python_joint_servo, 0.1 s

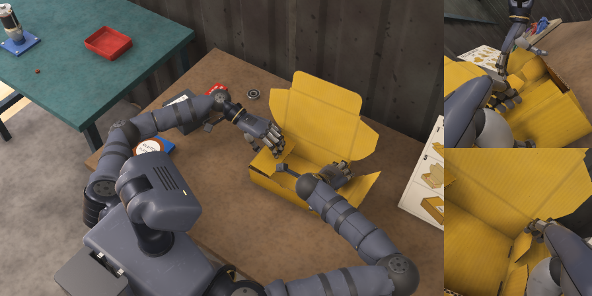R joints 91 42 -97 116 43 -73 83, 561 -119 69, 13 4 -99, 99 1 13, 96, tips 14 -31 111, 21 121 113, 4 126 112, -13 120 114, -28 116 93. L joints 65 43 -66 79 131 -59 -71, 572 99 69, 3 -48 -88, -5 87 -48, 57, tips 15 -11 124, 21 -83 125, 4 -83 126, -13 -83 122, -28 -85 109. Torso joints 559. Base. Camera -245 -552 1370, 44 46 -77, 64 -77 -9
right.servo_j([1.581, 0.738, -1.687, 2.024, 0.758, -1.267, 1.456])
right.gripper.move(0.096)
right.move_thumb(0.014, -0.031, 0.111)
right.move_index(0.021, 0.121, 0.113)
right.move_middle(0.004, 0.126, 0.112)
right.move_ring(-0.013, 0.120, 0.114)
right.move_little(-0.028, 0.116, 0.093)
left.servo_j([1.142, 0.743, -1.159, 1.379, 2.288, -1.036, -1.239])
left.gripper.move(0.057)
left.move_thumb(0.015, -0.011, 0.124)
left.move_index(0.021, -0.083, 0.125)
left.move_middle(0.004, -0.083, 0.126)
left.move_ring(-0.013, -0.083, 0.122)
left.move_little(-0.028, -0.085, 0.109)
torso.move(0.559)
base.move(0.000, 0.000, 0.000)

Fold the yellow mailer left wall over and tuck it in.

right.servo_j([1.573, 0.737, -1.692, 2.020, 0.755, -1.263, 1.458])
right.move_thumb(0.015, -0.029, 0.112)
right.move_index(0.021, 0.122, 0.113)
right.move_middle(0.004, 0.124, 0.112)
left.servo_j([1.143, 0.739, -1.160, 1.373, 2.287, -1.038, -1.239])
left.move_thumb(0.015, -0.010, 0.124)
left.move_middle(0.004, -0.082, 0.125)
